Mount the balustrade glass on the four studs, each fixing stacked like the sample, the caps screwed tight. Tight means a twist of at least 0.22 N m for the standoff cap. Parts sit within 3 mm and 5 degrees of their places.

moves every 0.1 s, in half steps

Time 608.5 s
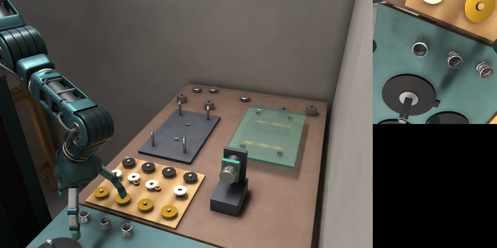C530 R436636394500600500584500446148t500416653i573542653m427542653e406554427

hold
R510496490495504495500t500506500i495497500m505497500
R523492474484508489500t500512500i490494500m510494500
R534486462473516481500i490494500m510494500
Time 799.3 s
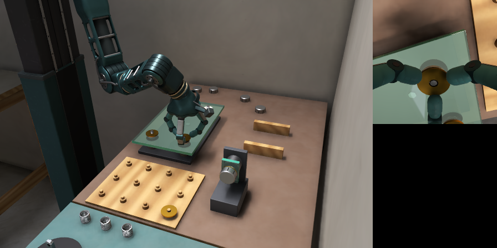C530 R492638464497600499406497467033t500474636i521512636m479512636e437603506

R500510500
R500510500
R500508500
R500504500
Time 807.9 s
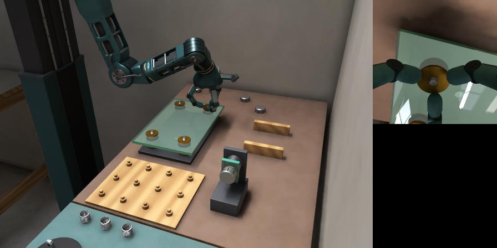C530 R513639514499600503437502423032t500474637i521512636m480512636e443604519

R500508500
hold
Rt500505496i494495496
Ri494495496
Ri494495496
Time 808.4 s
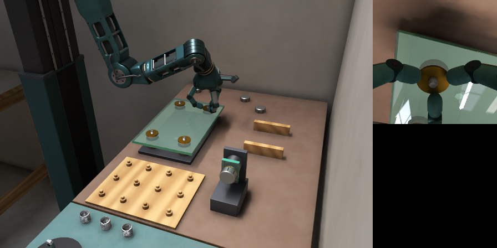C530 R513640514499600503437502423033t500473636i521512636m480512636e443604519

Rt500504498i495496498m504497498
R500502500500502500500t500502499i498499499m501499499
R500502500500504500500t500499500i501500500m499500500
R500500500500506500500i501501500m499501500
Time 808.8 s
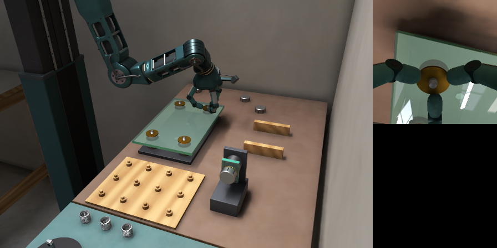C530 R513640514499600503435502424033t500473636i521512636m480512636e442604519

R500498500t500497500i502501500m498501500
R500490500t500497500i503502500m497502500
R500480500500498500500t500495500i506503500m494504500
R500472500500496500500t500497500
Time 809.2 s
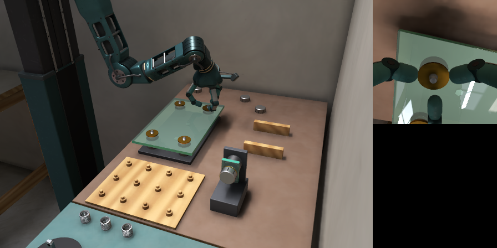C530 R513637515499600503435502424042t500469636i525514636m475514636e443604519

R500472500500494500500
R500484500
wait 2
Ri501500501
Rt500495506i506503506m494503506
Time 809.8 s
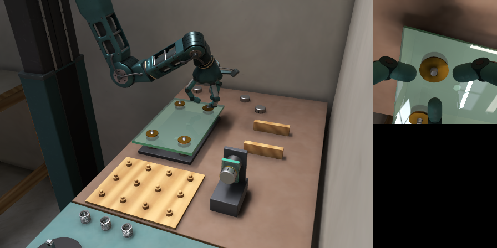C530 R513634515499600503437502423047t500468636i528516637m473516637e444603518

Rt500480515i520511515m480511515
Rt500461516i531518516m469518516
Rt500460510i535520510m465520510
Rt500467502m475514503
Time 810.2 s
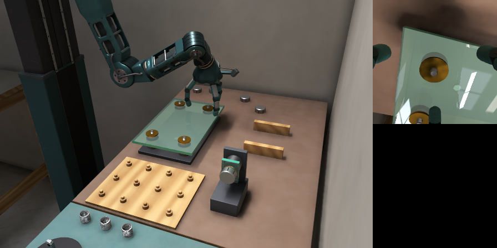C530 R513634515499600503437502423126t500427654i561535654m439535654e444603518

Rt500483499i517510499m483510499
hold
hold
hold
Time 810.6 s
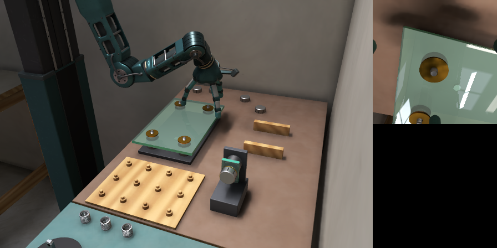C530 R513634515499600503437502423148t500416653i573542652m427542652e444603518

hold
R509484504t500510500i495497500m505497500
R523470508t500513500i490494500m510494500
R542474516i490494500m510494500
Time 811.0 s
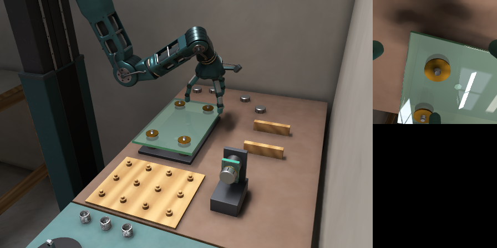C530 R516630516500600503437502423134t500426653i566538653m434538653e447602518

R561484522498498500500t500508500i491495500m510495500
R578496527t500505500i490494500m510494500
R587506533t500505500i490494500m510494500
R587514533498502500500t500505500i490494500m510494500
